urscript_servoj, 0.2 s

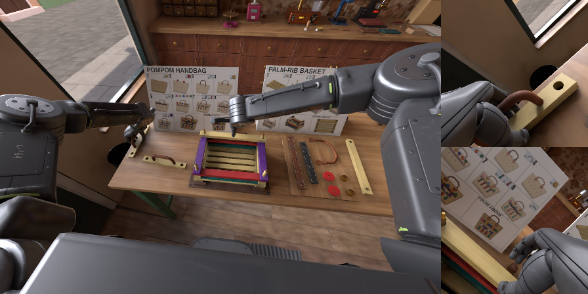R joints 107 16 -120 102 60 -62 100, 540 -3 135, 0 0 -100, 100 0 0, 35, tips 13 16 104, 17 63 105, 4 63 105, -11 64 102, -23 65 92. L joints 92 46 -130 73 69 -73 129, 549 451 14, 0 0 -100, 0 -100 0, 22, tips 13 -22 104, 18 -56 105, 3 -57 105, -10 -58 102, -23 -53 91. Torso joints 711. Base. Camera 128 9 572, 59 6 -80, 10 -99 0
servoj([1.8632, 0.2714, -2.0987, 1.7845, 1.0422, -1.0813, 1.7405]) # right
rq_move(146) # right
set_thumb([0.013, 0.016, 0.104]) # right
set_index([0.017, 0.063, 0.105]) # right
set_middle([0.004, 0.063, 0.105]) # right
set_ring([-0.011, 0.064, 0.102]) # right
set_little([-0.023, 0.065, 0.092]) # right
servoj([1.6043, 0.7963, -2.2746, 1.2662, 1.2103, -1.2694, 2.2429]) # left
rq_move(186) # left
set_thumb([0.013, -0.022, 0.104]) # left
set_index([0.018, -0.056, 0.105]) # left
set_middle([0.003, -0.057, 0.105]) # left
set_ring([-0.010, -0.058, 0.102]) # left
set_little([-0.023, -0.053, 0.091]) # left
set_torso([0.711])
set_base([0.000, 0.000, 0.0000])

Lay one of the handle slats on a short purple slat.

servoj([1.9678, 0.3894, -2.1003, 1.8775, 1.1278, -1.1684, 1.7860]) # right
rq_move(137) # right
set_thumb([0.013, 0.014, 0.104]) # right
set_index([0.017, 0.064, 0.105]) # right
set_middle([0.003, 0.064, 0.105]) # right
set_ring([-0.011, 0.065, 0.102]) # right
set_little([-0.023, 0.067, 0.092]) # right
servoj([1.6041, 0.7953, -2.2744, 1.2662, 1.2105, -1.2700, 2.2436]) # left
rq_move(233) # left
set_thumb([0.014, -0.032, 0.101]) # left
set_index([0.018, -0.050, 0.104]) # left
set_middle([0.003, -0.052, 0.104]) # left
set_ring([-0.010, -0.057, 0.102]) # left
set_little([-0.023, -0.053, 0.092]) # left
set_base([0.000, 0.000, -0.0002])
